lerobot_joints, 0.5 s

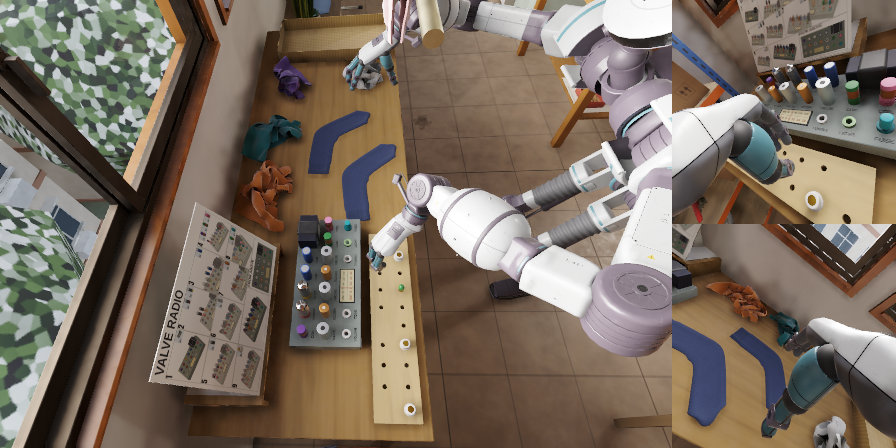R joints 87 58 -39 119 -123 92 -135, 708 -295 1051, 0 0 -100, 100 0 0, 119, tips 21 -14 152, 30 130 154, 6 130 155. L joints 136 53 -118 117 55 -83 110, 725 288 916, 1 0 -100, -75 -66 -1, 25, tips 21 -35 153, 33 -81 154, 9 -81 155. Torso joints 397. Base. Camera 817 735 1867, 4 -51 -86, -100 4 -7
{"right_j1.pos": 87.4, "right_j2.pos": 58.3, "right_j3.pos": -39.1, "right_j4.pos": 119.2, "right_j5.pos": -123.0, "right_j6.pos": 92.0, "right_j7.pos": -135.2, "right_grip.pos": 100, "right_thumb_x.pos": 21.3, "right_thumb_y.pos": -13.6, "right_thumb_z.pos": 151.9, "right_index_x.pos": 30.0, "right_index_y.pos": 129.6, "right_index_z.pos": 153.6, "right_middle_x.pos": 5.7, "right_middle_y.pos": 130.3, "right_middle_z.pos": 154.5, "left_j1.pos": 136.1, "left_j2.pos": 53.4, "left_j3.pos": -117.7, "left_j4.pos": 116.6, "left_j5.pos": 55.2, "left_j6.pos": -83.0, "left_j7.pos": 110.1, "left_grip.pos": 21, "left_thumb_x.pos": 21.1, "left_thumb_y.pos": -35.4, "left_thumb_z.pos": 153.3, "left_index_x.pos": 33.5, "left_index_y.pos": -80.9, "left_index_z.pos": 154.4, "left_middle_x.pos": 8.6, "left_middle_y.pos": -81.3, "left_middle_z.pos": 155.1, "t1.pos": 397.4, "forward.pos": 0.0, "left.pos": 0.0, "turn_left.pos": 0.0}

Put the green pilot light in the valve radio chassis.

{"right_j1.pos": 86.9, "right_j2.pos": 58.3, "right_j3.pos": -39.3, "right_j4.pos": 119.1, "right_j5.pos": -123.3, "right_j6.pos": 91.6, "right_j7.pos": -135.2, "right_grip.pos": 100, "right_thumb_x.pos": 21.2, "right_thumb_y.pos": -13.5, "right_thumb_z.pos": 151.9, "right_index_x.pos": 30.0, "right_index_y.pos": 129.5, "right_index_z.pos": 153.6, "right_middle_x.pos": 5.7, "right_middle_y.pos": 130.2, "right_middle_z.pos": 154.5, "left_j1.pos": 134.7, "left_j2.pos": 62.9, "left_j3.pos": -120.7, "left_j4.pos": 121.4, "left_j5.pos": 49.3, "left_j6.pos": -80.5, "left_j7.pos": 107.9, "left_grip.pos": 21, "left_thumb_x.pos": 21.2, "left_thumb_y.pos": -35.5, "left_thumb_z.pos": 153.4, "left_index_x.pos": 34.1, "left_index_y.pos": -81.4, "left_index_z.pos": 155.0, "left_middle_x.pos": 8.5, "left_middle_y.pos": -81.4, "left_middle_z.pos": 155.1, "t1.pos": 401.5, "forward.pos": 0.0, "left.pos": 0.1, "turn_left.pos": 0.0}
